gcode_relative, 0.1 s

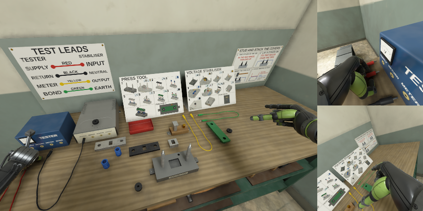R 493 -329 314, 66 56 -50, 65 -76 0, 72, tips 15 -12 123, 15 106 124, 6 43 74, -10 40 66, -21 39 60. L 399 672 0, 46 15 -88, 30 -95 -1, 13, tips 17 -27 106, 17 -67 109, 7 -43 74, -10 -40 66, -21 -39 59. Base. Camera 108 9 602, 80 7 -59, 9 -100 0

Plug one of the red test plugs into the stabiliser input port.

T1 G91 G1 X0.0 Y0.0 Z0.0 A0.0 B0.0 C0.0 S71.2
T2 G91 G1 X0.1 Y-1.6 Z-2.0 A-0.3 B0.1 C0.0 S13.2
